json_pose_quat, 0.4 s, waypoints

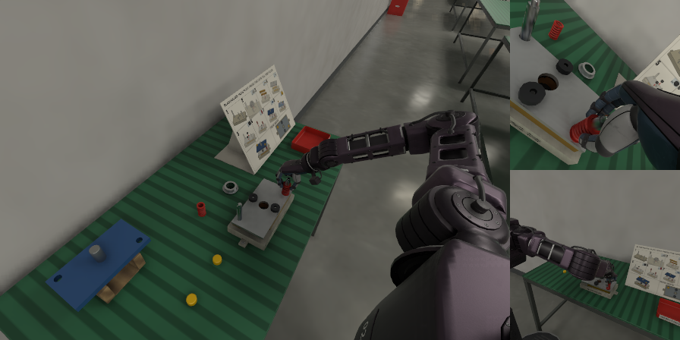R 350 -450 890, 1 0 -100, 100 -6 1, 20, tips 13 22 104, 20 55 104, 5 55 104, -8 33 51, -18 33 45. Base. Camera 231 115 1493, 28 -67 -69, -90 -43 5
{"arm": {"position": [0.350, -0.450, 0.890], "rotation": [0.001, 0.727, 0.687, 0.004], "gripper": 0.020, "thumb": [0.013, 0.022, 0.104], "index": [0.020, 0.055, 0.104], "middle": [0.005, 0.055, 0.104], "ring": [-0.008, 0.033, 0.051], "little": [-0.018, 0.033, 0.045]}, "base": [0.000, 0.000, 0.000]}

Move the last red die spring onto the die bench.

{"arm": {"position": [0.351, -0.449, 0.933], "gripper": 0.005, "thumb": [0.014, 0.036, 0.100], "index": [0.019, 0.051, 0.103], "middle": [0.005, 0.050, 0.102], "ring": [-0.008, 0.034, 0.047], "little": [-0.018, 0.034, 0.043]}}
